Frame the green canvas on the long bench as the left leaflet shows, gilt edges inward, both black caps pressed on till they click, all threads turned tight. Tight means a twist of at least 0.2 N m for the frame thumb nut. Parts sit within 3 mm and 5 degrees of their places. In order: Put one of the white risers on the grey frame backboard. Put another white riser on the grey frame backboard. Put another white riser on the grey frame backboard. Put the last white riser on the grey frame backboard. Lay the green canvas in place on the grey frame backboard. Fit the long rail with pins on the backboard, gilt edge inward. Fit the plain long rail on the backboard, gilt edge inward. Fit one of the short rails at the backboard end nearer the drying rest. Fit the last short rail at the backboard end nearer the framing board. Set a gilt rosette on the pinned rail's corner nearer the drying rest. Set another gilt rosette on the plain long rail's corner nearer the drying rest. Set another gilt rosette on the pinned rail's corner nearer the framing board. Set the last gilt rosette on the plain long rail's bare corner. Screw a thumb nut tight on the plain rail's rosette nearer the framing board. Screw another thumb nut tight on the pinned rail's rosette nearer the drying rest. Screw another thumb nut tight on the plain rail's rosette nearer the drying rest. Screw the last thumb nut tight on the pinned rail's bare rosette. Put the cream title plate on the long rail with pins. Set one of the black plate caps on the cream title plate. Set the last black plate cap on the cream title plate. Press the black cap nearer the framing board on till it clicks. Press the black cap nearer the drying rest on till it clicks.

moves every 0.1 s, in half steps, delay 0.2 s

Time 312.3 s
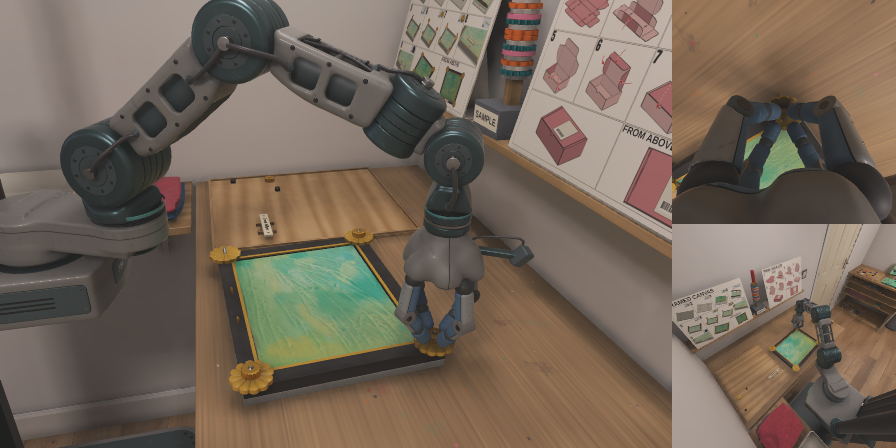C526 R538615403500600500404500473019t500481656i519500656m500519657r481500657e474519418

R500500500500528500500
hold
hold
hold
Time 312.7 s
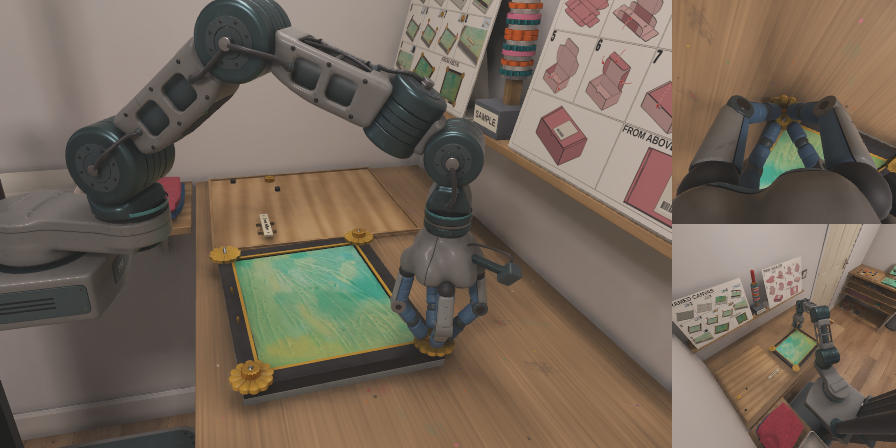C526 R538615403500600501400500504019t500481656i519500656m500519657r480500657e474519419

hold
hold
R498500499
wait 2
Rt500506497i489500494m500488494r512500494
Rt500501500i501500500m500501500r501500500
R499500502499498502500t500498500i502500500m500502500r498500500
R499500502499488502500t500496500i504500500m500504500r496500500
R500500500500448500500t500494500i506500500m500506500r494500500e497498489
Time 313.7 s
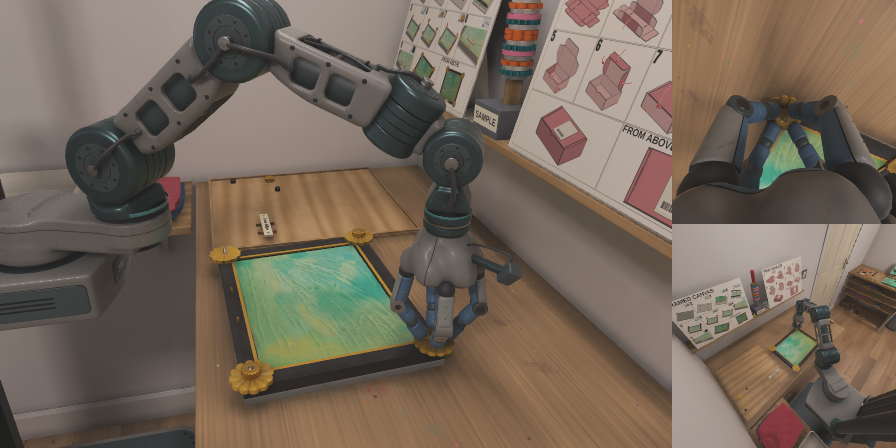C526 R538615403500600500400500503023t500480657i521500657m500521657r479500658e474519419

R498500499500408500500t500493500i506500500
R498498499500386500500t500496501
R501500503500382500500
R502500501501380498500i501500501
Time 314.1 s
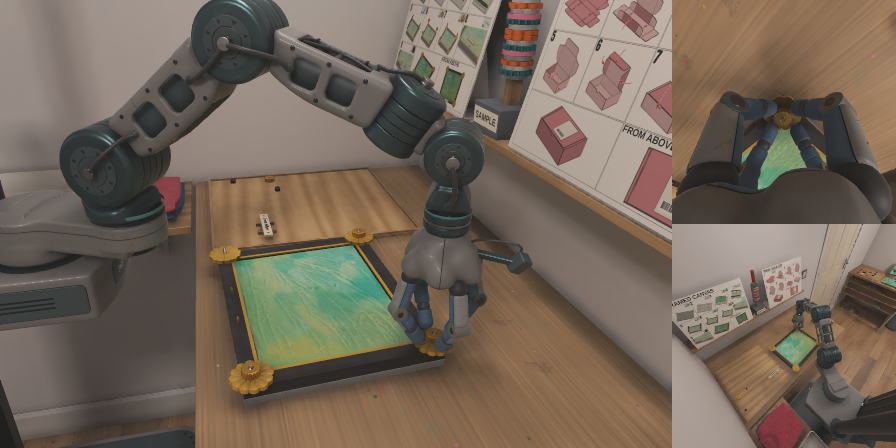C526 R537615403499600500413499450035t500473657i527500657m500527657r473500658e474519417

R501500498501380498500
R500498500500382500500
R499500502500382500500
R500500500500382500500
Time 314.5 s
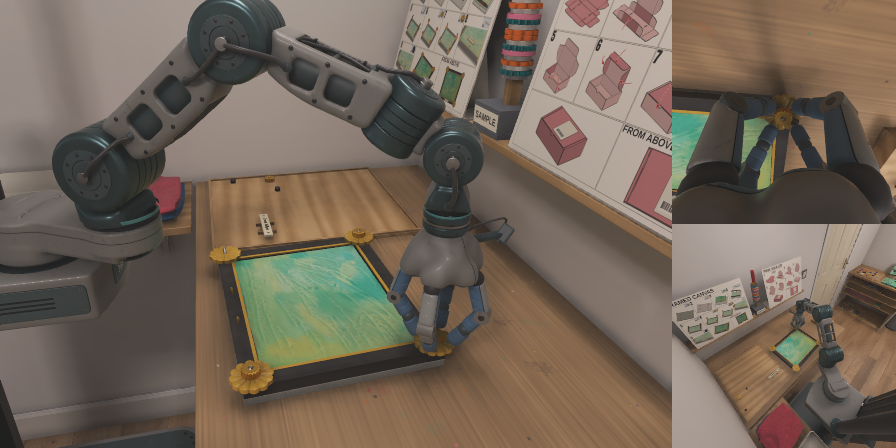C526 R538614403500600500481500402036t500472657i528500658m500527657r473500658e473519415

R499500497500382500500
R500500500500380500500e499506486
R499500502499380502500
R500500500500382500500
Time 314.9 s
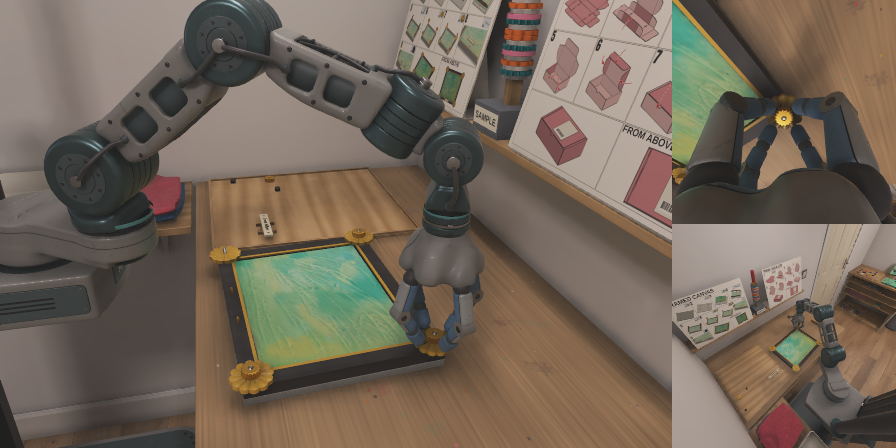C526 R538615403500600500553500415036t500472657i528500658m500527657r473500658e473519414

R502498501500382500500
R500500500500382500500
R500500500500382500500
R500500500500380500500e496510486
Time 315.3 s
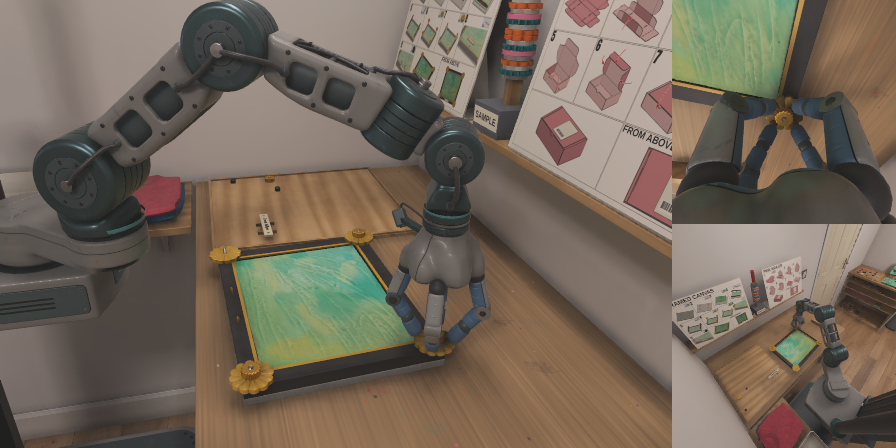C526 R538615403500600500600500496036t500472657i528500658m500527657r473500658e472520411

R500500500499380502500
R498500499499382502500
R502500501500382500500
R500500500500382500500
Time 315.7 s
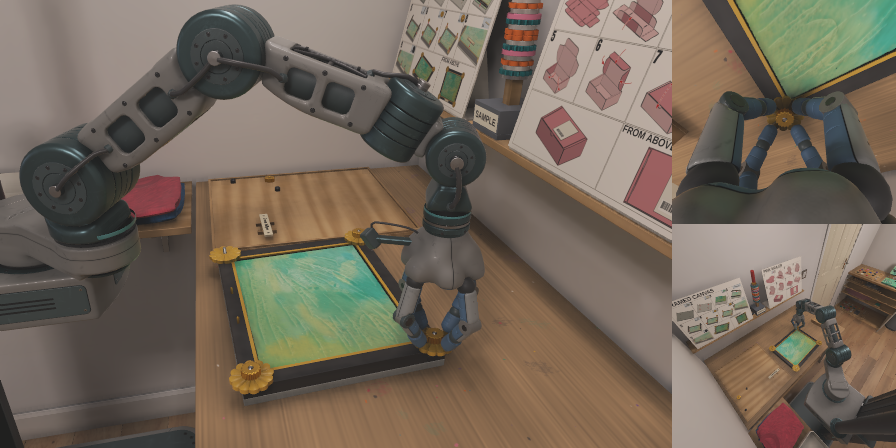C526 R538615403500600500568500573036t500472657i528500658m500527657r473500658e471522409

R498500499500382500500
R500500500500382500500
R500500500500382500500
R500500500500380500500e496510491
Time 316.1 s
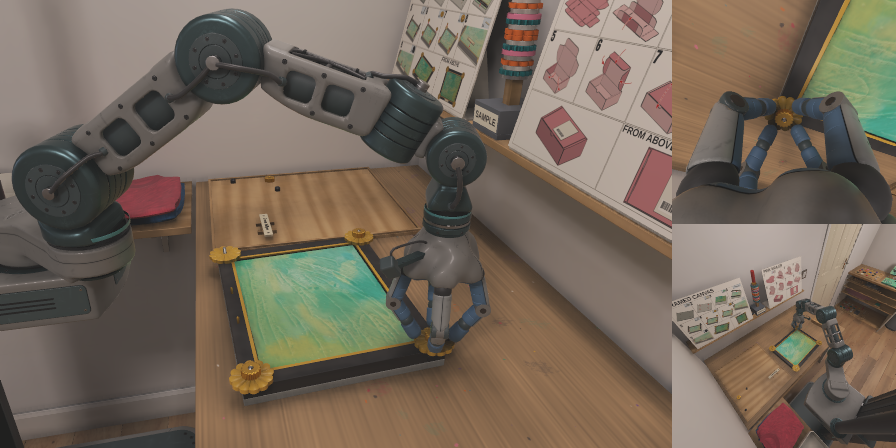C526 R538615403500600500490500599036t500472657i528500658m500527657r473500658e471523408

R500502500500380500500
R500502500500382500500
R502502501500390500500
R499500502500428500500
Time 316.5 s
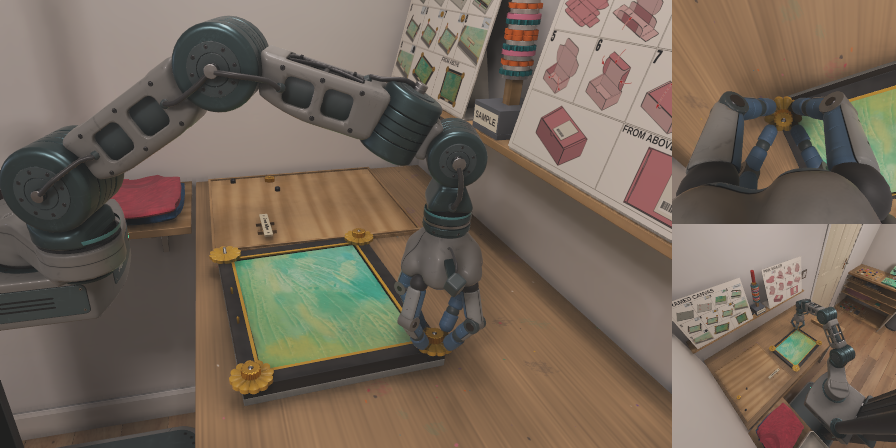C526 R538615403500600500424500565036t500472657i528500658m500527657r473500658e470525407

hold
R500500500
hold
hold
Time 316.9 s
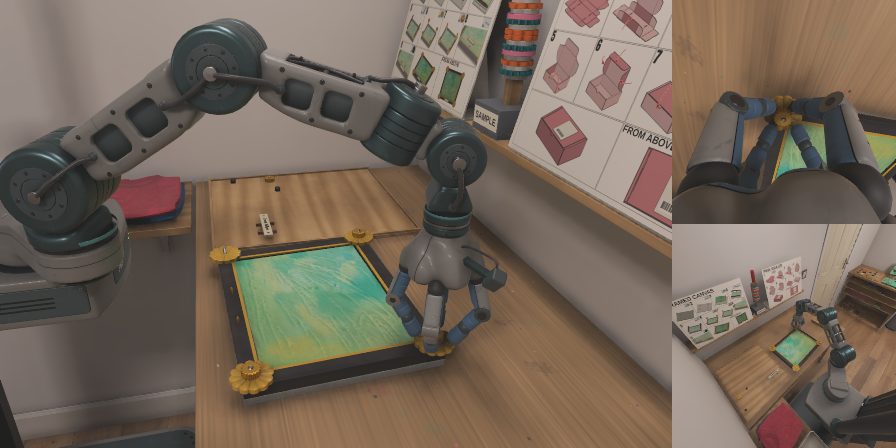C526 R538615403500600500404500529036t500472657i528500658m500527657r473500658e470525406

Rt500505500i494500500m500495500r505500500
hold
R500500500500502500500t500505500i497500500m500495500r505500500
R499502502500512500500t500505500i500500499m500495500r505500500
R500500500500552500500t500505500m500495500r505500500
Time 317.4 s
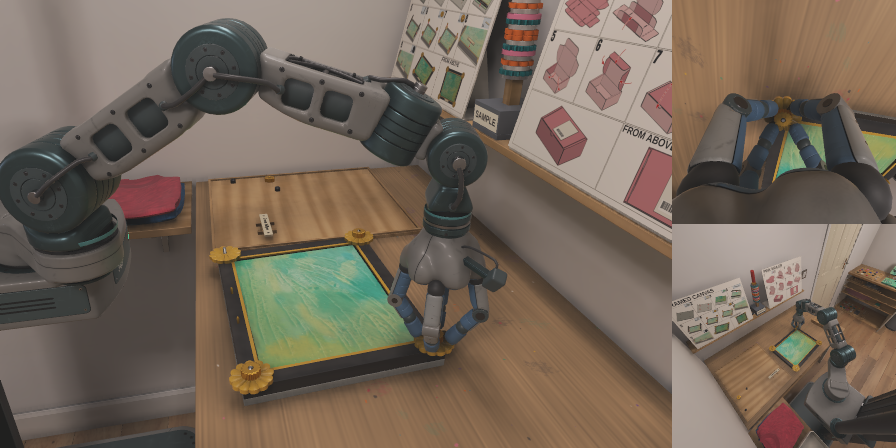C526 R538615403500600500404500529028t500477657i524500658m500523658r477500658e470525406

R500502500500592500500t500501500m500495500r501500500
R499506497500612500500t500506497i490500497m500491496r509500496e502498501
R499510497500618500500t500518490i473500486m500474484r526500484
R499514497500620500500t500529482i460500473m500461471r540500471
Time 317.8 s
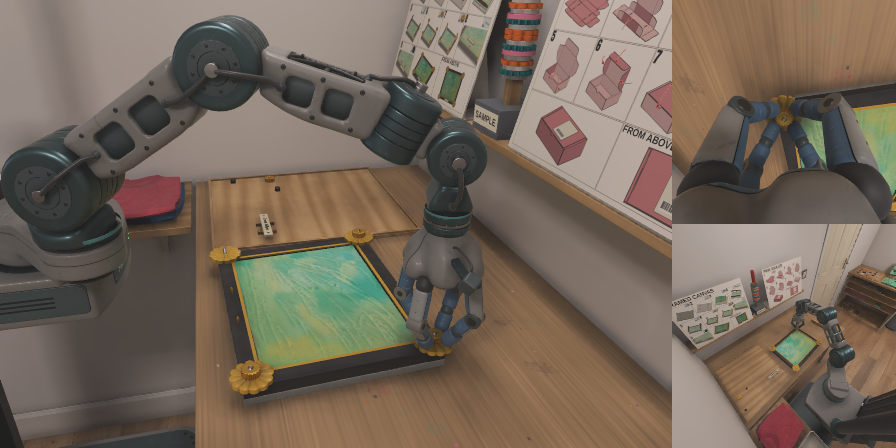C526 R538615403500600500434500575021t500479658i523500657m500520658r480500658e470524407

R499516497500618500500t500531480i460500470m500458466r543500466
R498516499499618502500t500530480r542500467
R498516499501618503500t500529481
R498516499501618503500m500459467
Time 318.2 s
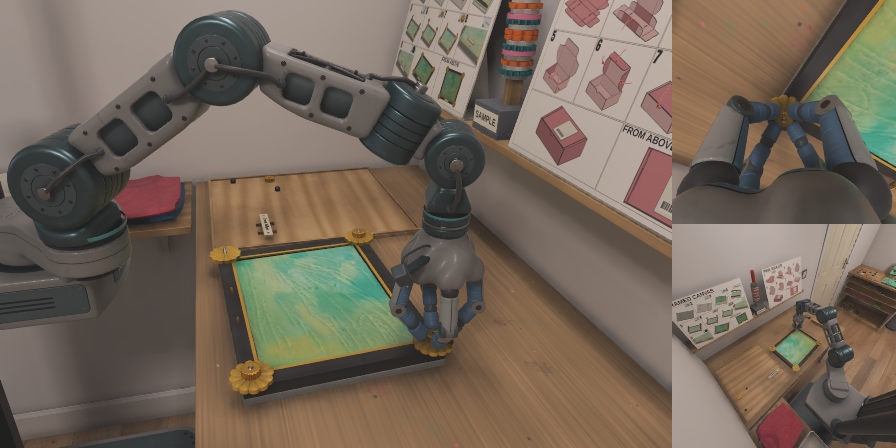C526 R538615403501600500512500599018t500481656i519500656m500518657r482500657e471523408

R498514499499618502500e504502505
R498514499499620502500
R498514499502620501500
R498514499502620501500
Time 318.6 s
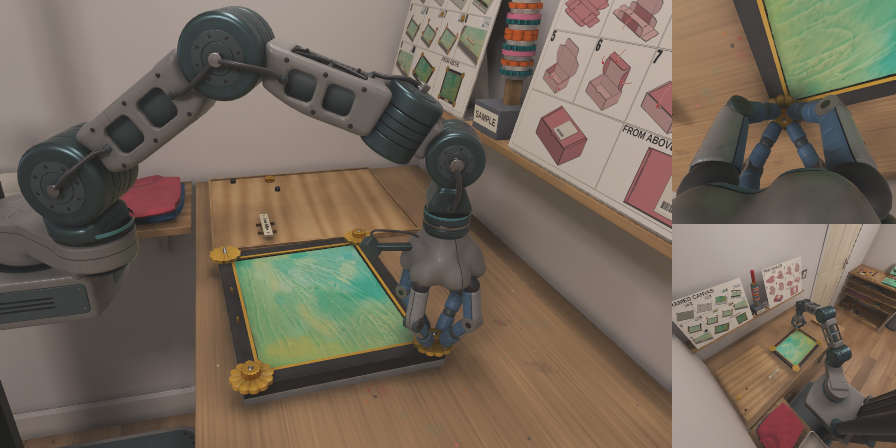C526 R538615403500600500576500565018t500481656i519500656m500518656r482500657e472522409

R498514499501618503500
R498514499501618503500
R498514499499620502500
R497514501500622500500
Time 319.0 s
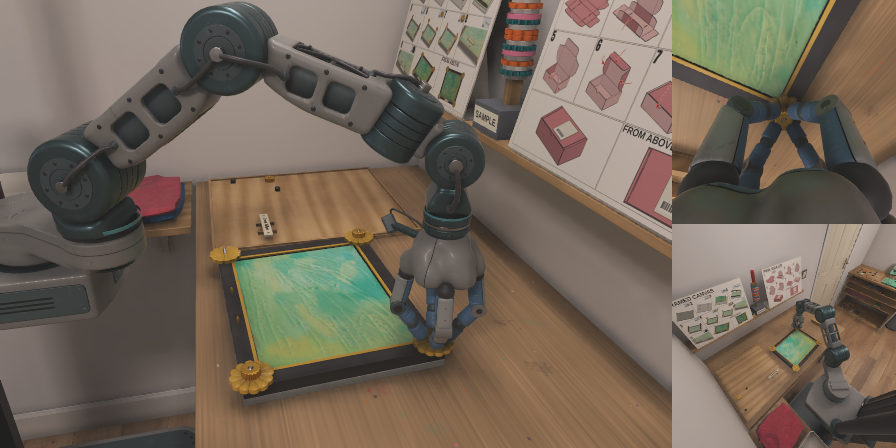C526 R538615403500600500597500476018t500481656i519500656m500518657r482500656e473521411

R499514502500622500500
R499514502502622501500e505504503
R500514500501622503500
R500514500500622500500
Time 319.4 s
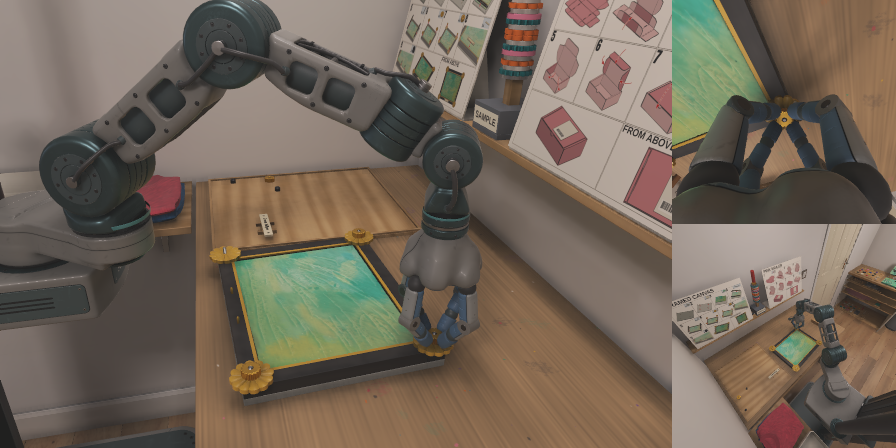C526 R538615403501600500555500417018t500481656i520500656m500518657r483500656e473520413

R503514502500622500500i458500468
R504514500500624500500
R505514498500624500500
R504514497499624502500
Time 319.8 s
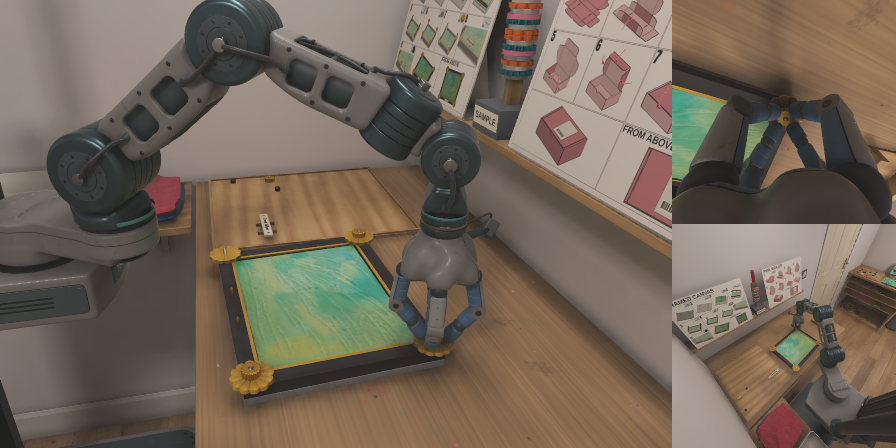C526 R537615403500600500475500403018t500482656i522500656m500518656r485500655e473519414

R503516495499616502500
R500522496500576500500t500521486i465500473r533500473
R498524495500534500500m500463471
hold
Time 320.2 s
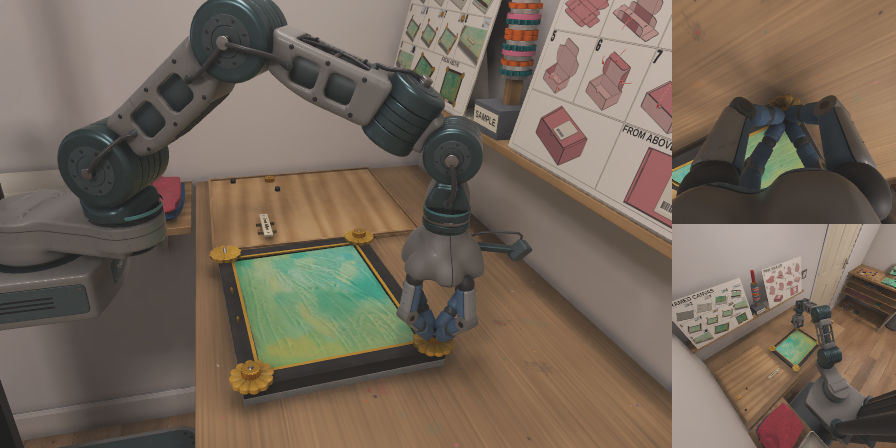C526 R538614404500600500413500450008t500488653i516500654m500515654r489500653e474519418

hold
R500524496m500464472
Rt500514492i474500483m500473482r524500483
Rt500498500i494500497m500494496r503500497
Rt500487504i510500503m500511503r486500504
Rt500484505i513500504m500514504r483500505
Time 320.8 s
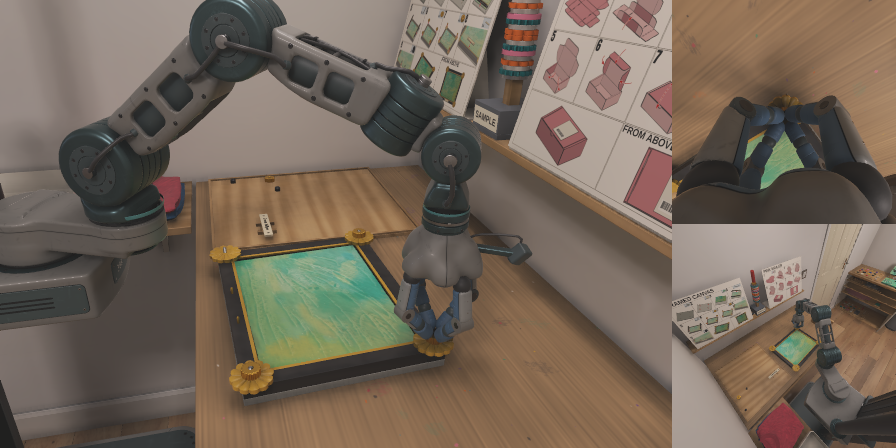C526 R538614403501600500411501455008t500487653i515500654m500514654r488500653e474519418

Rt500482506i516500505m500516505r481500506
R498522499501502503500i514500504m500517505r480500506
Rt500499501i504500502m500509503r478500508
R497514498t500502499i499500500m500501500r476500509
